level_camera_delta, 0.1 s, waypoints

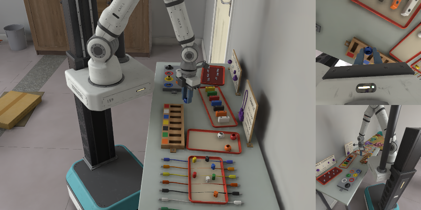R 129 754 1175, -1 100 -1, 56 0 -83, 26. Base. Camera 846, 0 56 83, 100 0 0

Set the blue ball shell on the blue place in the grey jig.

R496500534501509500495 B499500500
